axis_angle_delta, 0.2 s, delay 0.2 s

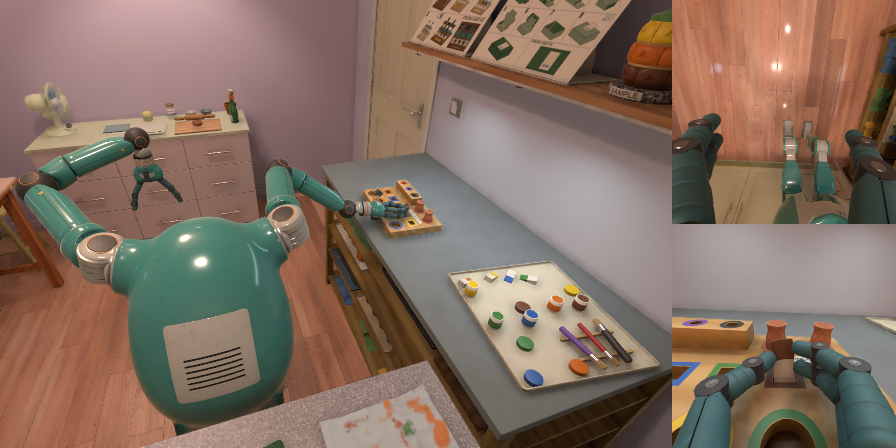R 319 -739 58, -10 -99 -11, -99 9 11, 17, tips 0 -17 145, 12 16 146, -12 17 146. L 494 164 149, 0 0 -100, 0 -100 0, 126, tips 0 75 145, 12 -74 147, -12 -74 147. Base. Camera -727 -103 796, 78 -26 -56, -31 -95 1

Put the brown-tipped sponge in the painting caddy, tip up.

right position: -0.3 0.2 -0.7; rotation: -0.05 -1.00 0.00 4.7; gripper: 1.6; thumb: 0.0 0.0 0.0; index: 0.0 -0.1 0.0; middle: 0.0 0.0 0.0
left position: 0.0 0.0 0.0
